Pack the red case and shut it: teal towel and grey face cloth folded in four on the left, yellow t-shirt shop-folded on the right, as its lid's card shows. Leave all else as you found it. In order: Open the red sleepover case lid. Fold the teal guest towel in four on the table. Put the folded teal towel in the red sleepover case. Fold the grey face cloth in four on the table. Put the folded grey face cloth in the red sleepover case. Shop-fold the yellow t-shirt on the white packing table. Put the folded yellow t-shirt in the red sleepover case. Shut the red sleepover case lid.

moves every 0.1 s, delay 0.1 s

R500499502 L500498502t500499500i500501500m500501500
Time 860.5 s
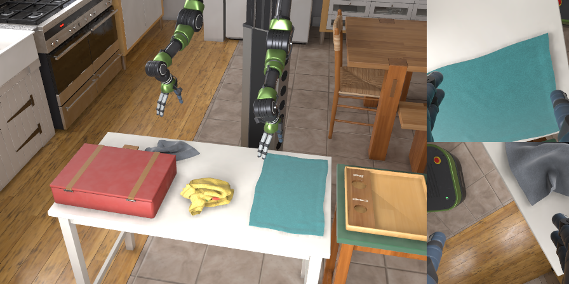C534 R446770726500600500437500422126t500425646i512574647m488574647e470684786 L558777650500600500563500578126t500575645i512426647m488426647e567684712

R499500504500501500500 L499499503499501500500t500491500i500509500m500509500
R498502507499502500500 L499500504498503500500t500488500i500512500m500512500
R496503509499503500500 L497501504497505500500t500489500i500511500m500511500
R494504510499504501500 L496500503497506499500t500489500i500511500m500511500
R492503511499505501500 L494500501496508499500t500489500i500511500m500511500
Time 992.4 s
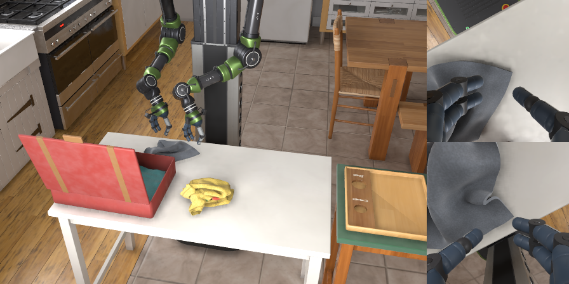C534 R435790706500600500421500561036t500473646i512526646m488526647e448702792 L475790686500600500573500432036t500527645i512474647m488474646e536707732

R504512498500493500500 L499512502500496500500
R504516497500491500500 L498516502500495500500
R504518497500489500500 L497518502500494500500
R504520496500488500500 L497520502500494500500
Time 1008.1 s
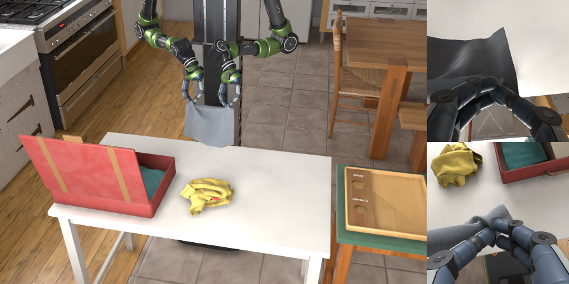C534 R473742691489588454406507534000t500488645i512503646m488504646e416699796 L513742682489588454591491460000t500504645i512490646m488491647e580699754

hold
hold
hold
hold
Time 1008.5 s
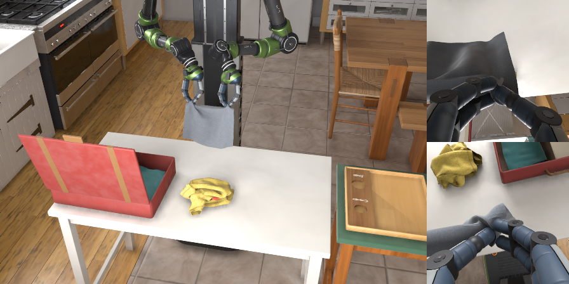C534 R473742692489588454406507534000t500488645i512503646m488504646e416699796 L513742682489588454591491460000t500504645i512490646m488491647e580699754

hold
hold
hold
hold
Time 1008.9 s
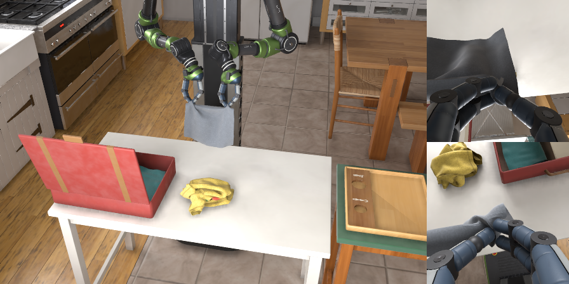C534 R473742692489588454406507534000t500488645i512503646m488504646e416699796 L513742682489588454591491460000t500504645i512490646m488491647e580699754

hold
hold
hold
hold
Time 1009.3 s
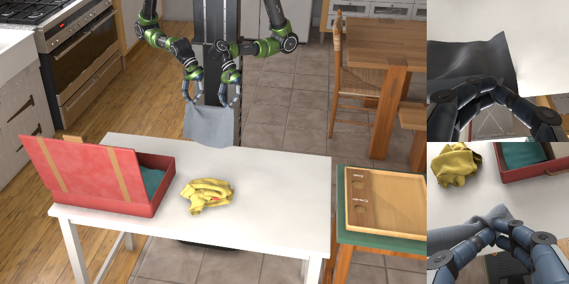C534 R473742692489588454406507534000t500488645i512503646m488504646e416699796 L513742682489588454591491460000t500504645i512490646m488491647e580699754

hold
hold
hold
hold
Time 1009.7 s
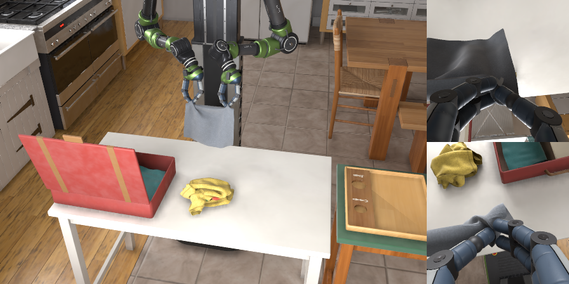C534 R473742692489588454406507534000t500488645i512503646m488504646e416699796 L513742682489588454591491460000t500504645i512490646m488491647e580699754

R502501501 L502501502
R504502503 L504502503
R507505506 L507505506
R510507509 L510507508
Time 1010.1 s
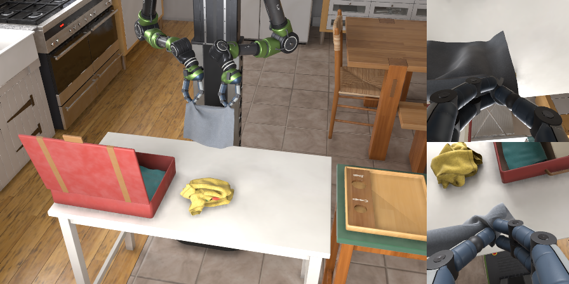C534 R473742692489588454406507534000t500488645i512503646m488504646e415699795 L514742683489588454591491460000t500504645i512490646m488491647e580699755

R513511511 L512510511
R515514512 L514513512
R515517512 L514517512
R514520511 L513521511
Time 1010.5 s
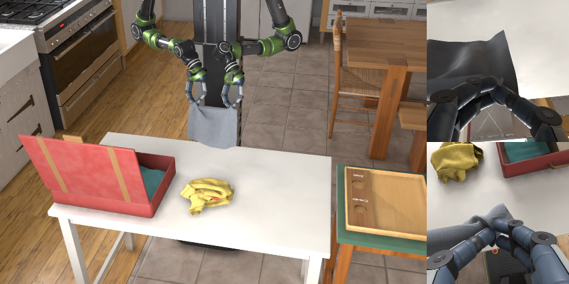C534 R477745695489588454406506534000t500488645i512503646m488504646e412698793 L518745686489588454591490460000t500504645i512490646m488491647e584697756

R510523508 L510524508
R506526505501500500500 L506526505501500499500
R502527502502500499500 L503527502502500499500
R500528500503500499500 L501528500503500499500
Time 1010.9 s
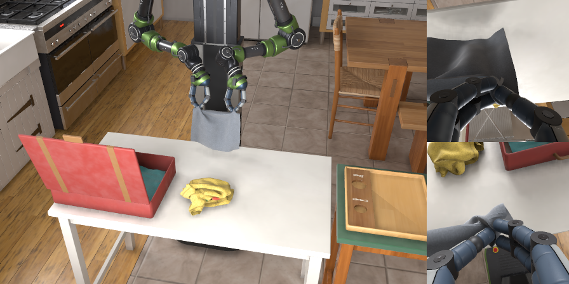C534 R480752697489588454406506534000t500488645i512503646m488504646e409699790 L521752688489588454591490460000t500504645i512490646m488491647e588695756

R499527497504500499500 L499527497503500499500
R498526493 L498525493503500499500
R497521487503500499500 L497521487503500500500
R496517482 L496517482
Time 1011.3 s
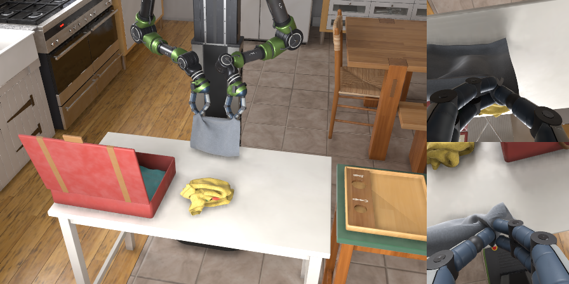C534 R480761696490590457406506535000t500488645i512503646m488504646e412700790 L520761687490590457591491460000t500504645i512490646m488491647e585696757

R495514478 L495514478502500500500
R494512476501500500500 L494512475
R494511474501500500500 L494511474501500499500
R493511474502500500500 L494511474501500499500
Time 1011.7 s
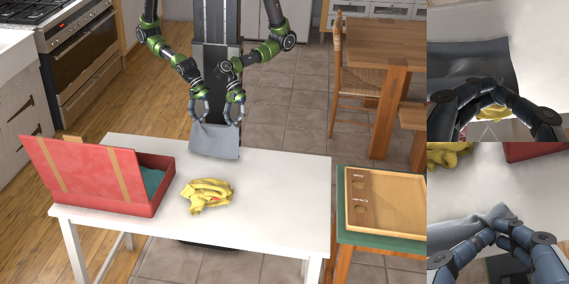C534 R478766689490591459406506535000t500488645i512503646m488504646e420702788 L519766679491591459591491460000t500504645i512490646m488491647e576700759

R494512475502500499500 L494512475502500499500
R494513475502500499500 L494512476
R494514476502500499500 L494513476503500500500
R494514476503500499500 L495514476503500500500
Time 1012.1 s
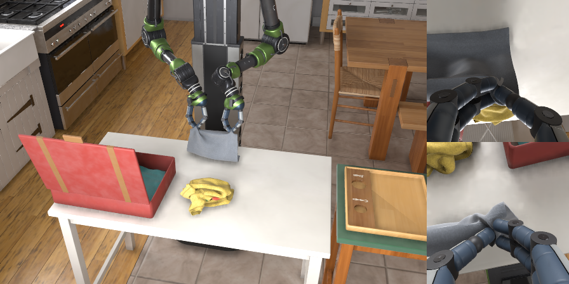C534 R476770681491592461406506535000t500488645i512503646m488504646e426704784 L517770672491592461591492459000t500504645i512490646m488491647e568703757

R494514477503500499500 L495514476503500499500
R494514476503500499500 L495514476503500499500
R494515477504500499500 L495515477503500499500
R494515477504500499500 L495515477504500499500
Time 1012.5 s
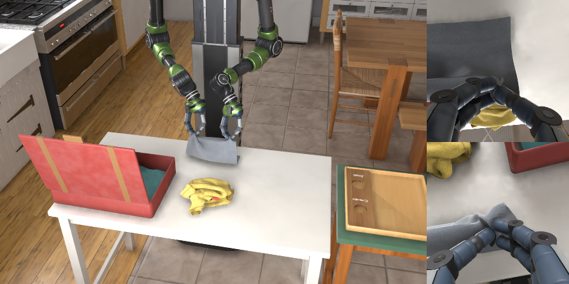C534 R475774675492593464406505535000t500488645i512503646m488504646e430706780 L515774665492593464591492459000t500504645i512490646m488491647e562704755

R495514477505500499500 L494515477505500499500
R495514477505500499500 L494514477505500499500
R494515476506500499500 L495515477506500498500
R495516478507500499500 L495516478507500498500
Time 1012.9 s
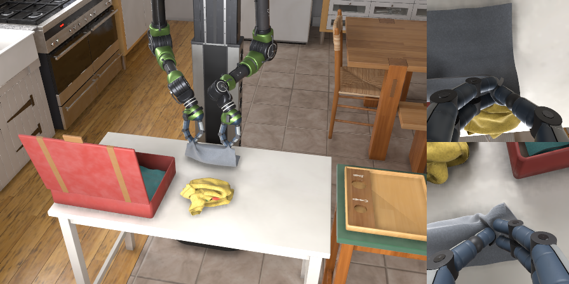C534 R473778667493595469407505535000t500488645i512503646m488504646e434707772 L514778658493595469591494459000t500504645i512490646m488491647e555706749

R496519482508500499500 L496519483508499498500
R497521488508500498500 L497521488508500498500
R498521494508500498500 L498521494507500498500
R499520498507500498500 L499519498506500499500
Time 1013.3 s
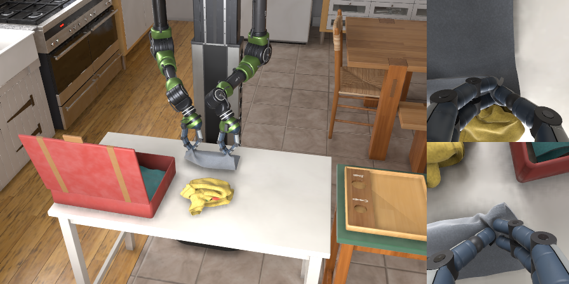C534 R472785662494597477407503535000t500488645i512503646m488504646e437708763 L513785653495597477591495458000t500504645i512490646m488491647e549708741

R500516500505500499500 L500516500505500499500
R500512500504500499500 L500512501504500499500
R500507501
hold
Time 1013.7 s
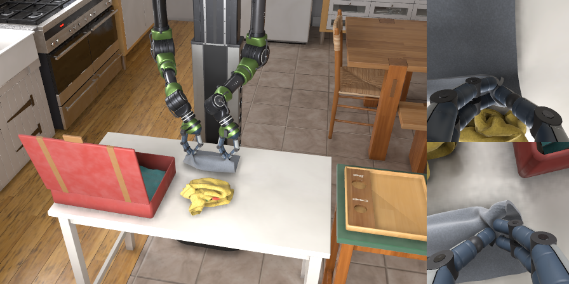C534 R472790662496598483407502536000t500488645i512503646m488504646e439708757 L512790653496598483591496458000t500504645i512490646m488491647e545708737

R500501501 L500501500
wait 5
L500499501
hold
hold
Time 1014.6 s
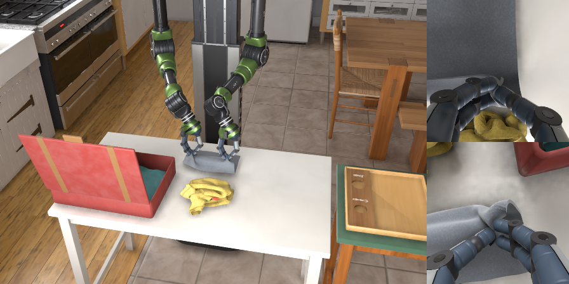C534 R472790662496599483407502536000t500488645i512503646m488504646e439708757 L512790652496598483591496458000t500504645i512490646m488491647e545708736

L500499502
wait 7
R500499503 L500499503501499500500
R500500506501500500500 L500499506
R500500511502500499500 L500500511503500500500
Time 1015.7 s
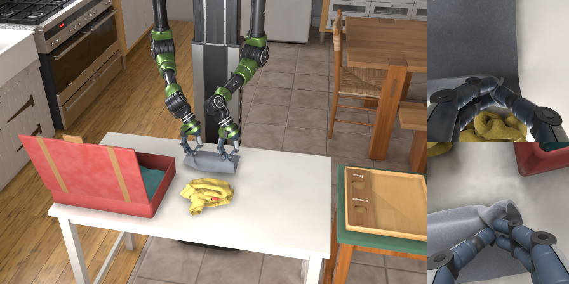C534 R472790662496599483407502536000t500488645i512503646m488504646e439708757 L512790653496599484591496458000t500504645i512490646m488491647e545708737

R500500515503500499500 L500500515504500499500
R500500519504500499500 L501501519505500499500
R501501522505500499500 L502501521505500499500
R503503523505500499500 L503503522505500499500
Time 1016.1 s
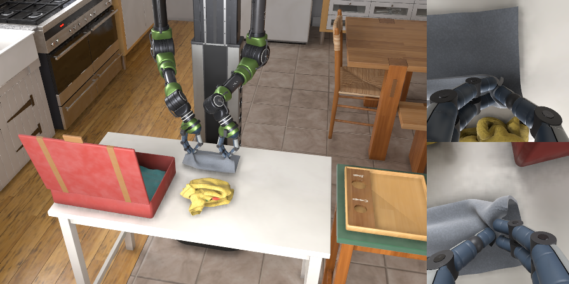C534 R472790666497599487407502536000t500488645i512503646m488504646e438708759 L512790657497599487591497458000t500504645i512490646m488491647e546708738

R504505522506500499500 L504504522505500499500
R505507522505500499500 L505507522505500499500
R504509521505500499500 L505509521505500499500
R504511520505500499500 L504511520505500499500
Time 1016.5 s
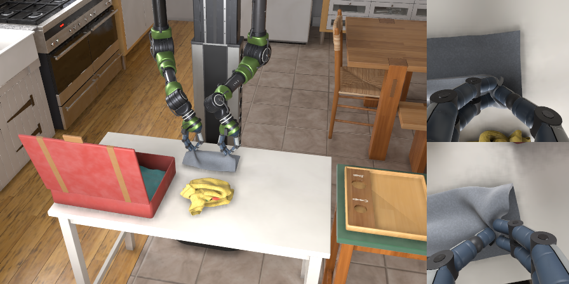C534 R473793674498600493407501536000t500488645i512503646m488504646e437708763 L514792664498600493591499458000t500504645i512490646m488491647e548708740

R504512519504500499500 L504512519505500499500
R504513519504500499500 L504513519504500499500
R504514518503500499500 L504515518504500499500
R503515516503500499500 L504515516
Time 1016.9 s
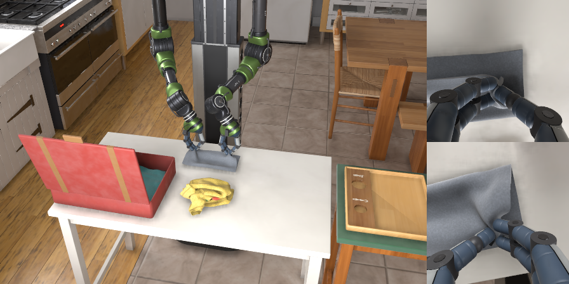C534 R474796678499600497407500536000t500488645i512503646m488504646e437708764 L515796669499600497591500458000t500504645i512491646m488491647e549708741

R503515514 L503515514
R502513511502500499500 L503512511502500500500
R502510508 L502510508
R501506505
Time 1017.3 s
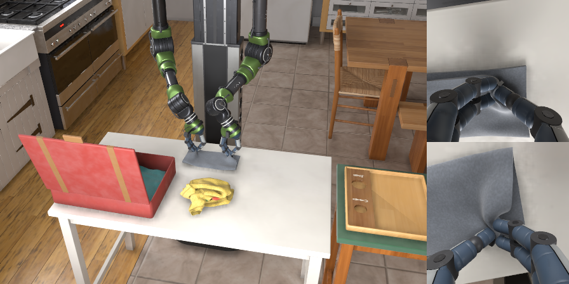C534 R475800683500600499407500536000t500488645i512503646m488504646e437708764 L516800673500600500591500458000t500504645i512491646m488491647e549708742

hold
L500501502
hold
hold
hold
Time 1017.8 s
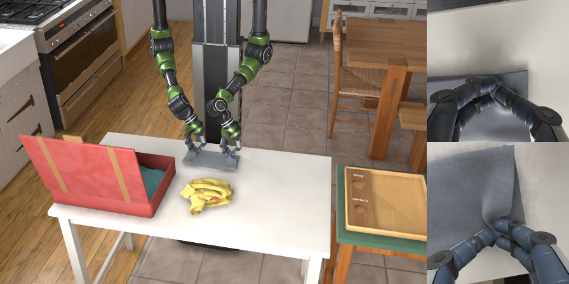C534 R475802683500600500407500536000t500488645i512503646m488504646e437708764 L516801674500600500591501458000t500504645i512491646m488491647e549708742

hold
hold
R500499502
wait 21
Ri500478487
Rt500523487i500485491m500485490 Lt500480487i500515493m500518491
Rt500504496i500505498m500504497 Lt500501497i500499498m500500497
Rt500487500i500522501m500520500 Lt500521501i500485501m500485500
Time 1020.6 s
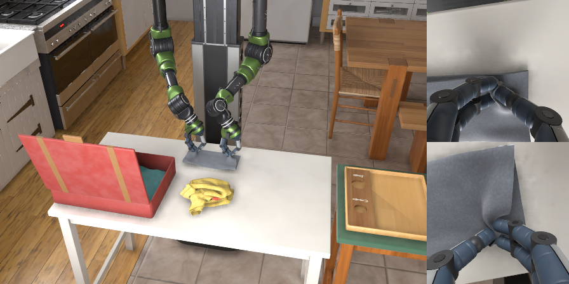C534 R475801683500600500407500536000t500488644i512503645m488505646e437708764 L516801674500600500591501458000t500505644i512490646m488491646e549708742

Rt500482501i500525501m500523501 Lt500525501i500481501m500481500
Rt500481503i500522502m500522502 Lt500522501m500482501
Rt500491501i500510500m500510500 Lt500510500i500492500m500491500
Rt500498500i500503500m500503500 Lt500502500m500498500
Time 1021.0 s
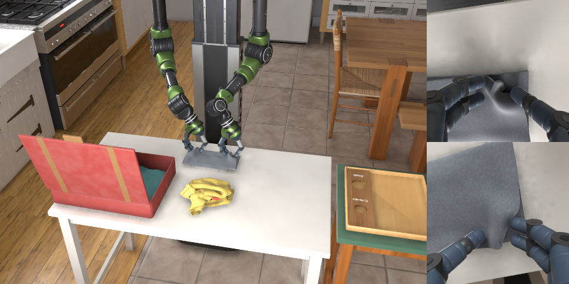C534 R475801684500600500407500536036t500473645i512526646m488526646e437708764 L516801674500600500591501458036t500527645i512474646m488474646e549708742

hold
Rt500501500i500499500m500499500
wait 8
R501496501t500495500i500505500m500505500 L500496501
R501491501 L501491500
R501484501 L502484500499500499500
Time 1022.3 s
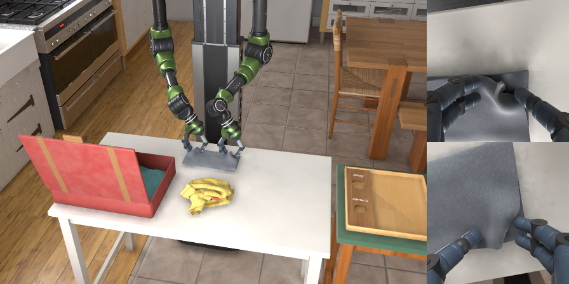C534 R475801683500600500407500536044t500469645i512530646m488530646e437708765 L516801674500600500591501458040t500529645i512472646m488472646e549707742

R500478501 L504479500
R502476499501499500500 L509475498
R505478496501498500500 L515474496500502500500
R511483493501497501500 L521476493500503500500
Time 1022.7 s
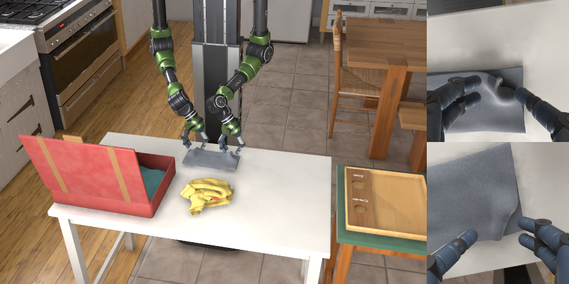C534 R476796683500600499407500536049t500466645i512533646m488533646e436708767 L517796674500600500591500458040t500529645i512472646m488472646e551707744

R515487490500496501500 L525479491500505500500
R519490487500496500500 L529483491500506500500
R521493486500496500500 L530485490500507500500
R521495485500496500500 L532488490499507500500
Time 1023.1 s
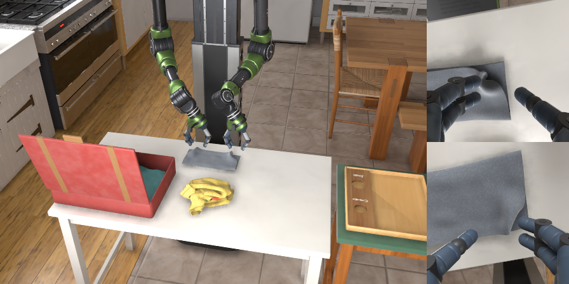C534 R479791681500600500405500532049t500466645i512533646m488533646e437708764 L524789671500600500589500454040t500529645i512472646m488472646e553707748

R521497485500496500500 L532489490499508499500
R521499485500496500500 L533491490499508499500
R521500485 L533492491499508499500
R520501486 L532493491500508500500
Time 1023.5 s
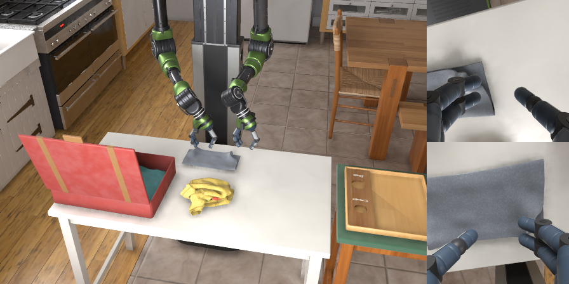C534 R486790676499600500404499528049t500466645i512533646m488533646e439708757 L533786668500600500585500447040t500529645i512472646m488472646e553706753

R518502486500498500500 L529494492499507500500
R515502488 L524496493500506499500
R511502491 L518498496499504499500
R507501495 L511498498
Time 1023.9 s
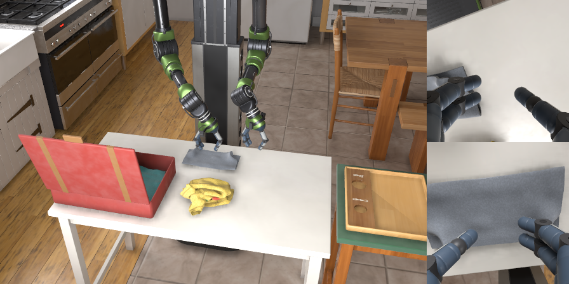C534 R491791671499600501404499526049t500466645i512533646m488533646e442707751 L542784665500600500581500441040t500529645i512472646m488472646e550706756

hold
L502499501500501500500
hold
hold
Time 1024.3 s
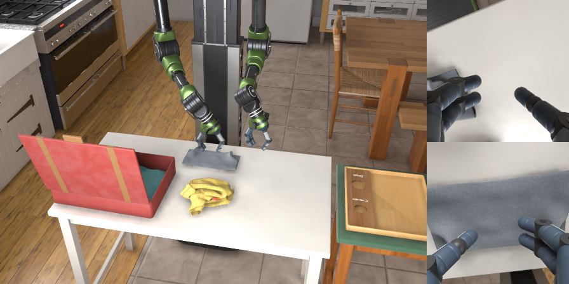C534 R493791670499600501403499526049t500466645i512533646m488533646e443707748 L545784664500600499579500439040t500529645i512472646m488472646e550705757

L500499500
hold
hold
R500504501
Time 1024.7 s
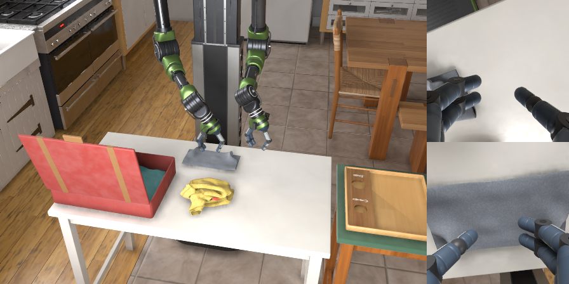C534 R493791670499600500403499526049t500466645i512533646m488533646e443707748 L545784664500600500579500439040t500529645i512472646m488472646e550706756

R499508501
R499514501499500499500
R499518501
R500520501
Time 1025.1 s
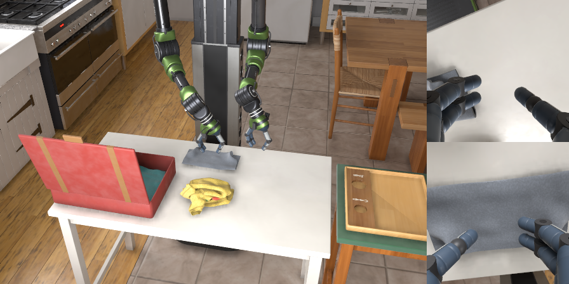C534 R493793670499600500403499526049t500466645i512533646m488533646e444707748 L545784664500600500579500439040t500529645i512472646m488472646e550706756

R500521501
R500519501
R500516501
R499511501
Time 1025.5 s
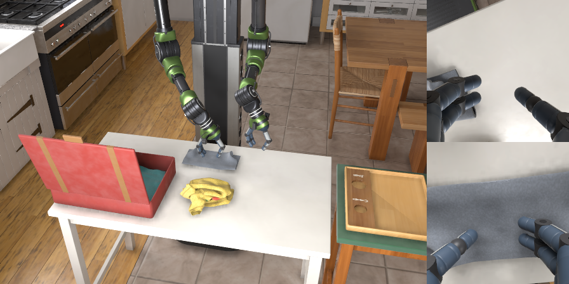C534 R493800670500600500403500526049t500466645i512533646m488533646e445706745 L545784664500600500579500439040t500529645i512472646m488472646e550706756

hold
hold
hold
hold
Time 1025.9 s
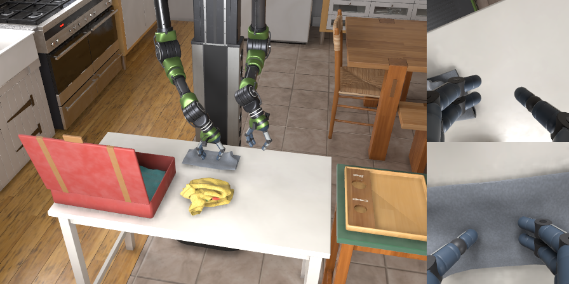C534 R493802670500600500403500526050t500466645i512533646m488533646e445706744 L545784664500600500579500439040t500529645i512472646m488472646e550705756

hold
hold
R500501501
hold
R500502501i500501501
Rm500501501
Rt500499501
R500502501
hold
Ri500501500
Rt500499500
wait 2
Rt500505500i500495500m500495500
hold
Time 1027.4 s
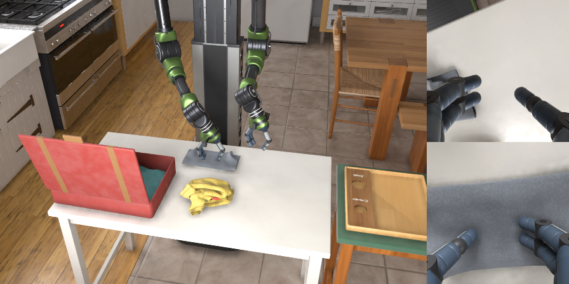C534 R493803670500600500403500526050t500466646i512533647m488533647e446706744 L545784664500600500579500439040t500529645i512472646m488472646e550706756

Rt500506500i500495500m500494500
Rt500506500i500495500m500494500
Rt500506500i500495500m500494500
R499502502t500506500i500495500m500494500
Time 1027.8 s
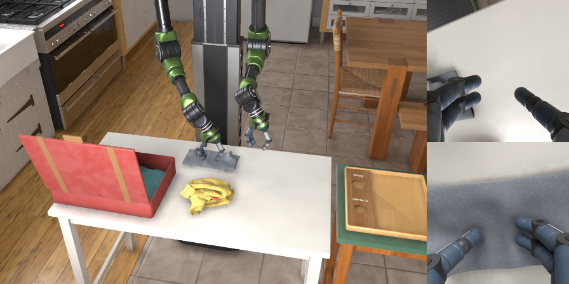C534 R493803670500600500403500526039t500472646i512529647m488528647e446706744 L545784664500600500579500439040t500529645i512472646m488472646e550706756

Rt500506500i500495500m500494500
Rt500506500i500495500m500494500
Rt500506500i500495500m500494500
Rt500506500i500495500m500494500
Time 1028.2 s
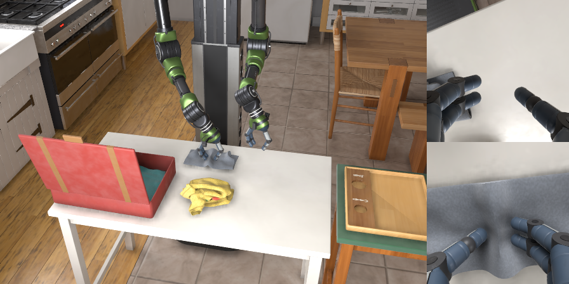C534 R493803670500600500403500526027t500479646i512523647m488522647e445706744 L545784664500600500579500439040t500529645i512472646m488472646e550706756

Rt500506500i500495500m500494500
Rt500506499i500495500m500494499
Rt500507499i500495500m500494499
Ri500495500m500494500
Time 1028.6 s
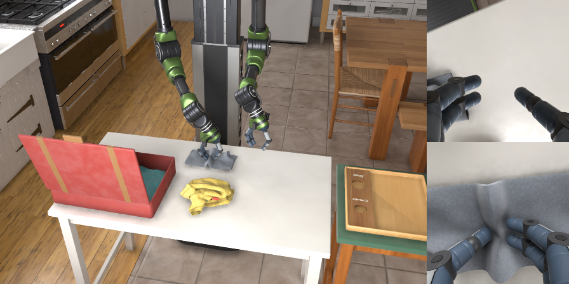C534 R493803670500600500403500526017t500484646i512519647m488517647e445706744 L545784664500600500579500439040t500529645i512472646m488472646e550706756

Rt500506500i500495500
Rt500500499i500495500m500494500
Rt500500499i500494499m500498499
Ri500493499
hold
Ri500494500
Rt500511496i500491497m500491497
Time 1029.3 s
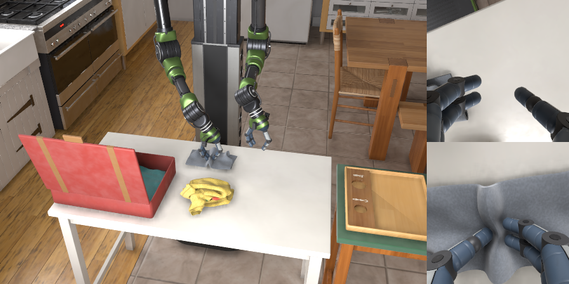C534 R493803670500600500403500526013t500485645i512514647m488515647e445706744 L545784664500600500579500439040t500529645i512472646m488472646e550706756

Rt500522489i500482492m500482493
Rt500530482i500476487m500475488
R500501501t500527484
R500501501m500479490
Ri500478489
